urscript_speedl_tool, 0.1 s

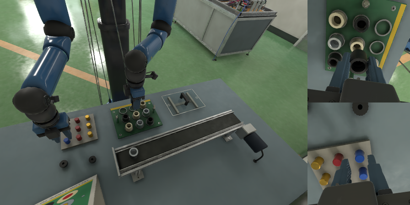R -297 550 249, 0 100 0, -92 0 -39, 32. L -28 498 404, 1 100 0, -39 0 92, 31. Base. Camera 614, 9 76 64, 99 -12 0

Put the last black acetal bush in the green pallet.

speedl(in_tool([0.000, 0.000, 0.000, 0.00, 0.00, 0.00]), a=5) # right
rq_move(169) # right
speedl(in_tool([-0.018, 0.122, 0.031, 0.00, 0.00, 0.00]), a=5) # left
rq_move(254) # left
set_base([0.000, 0.000, 0.00])
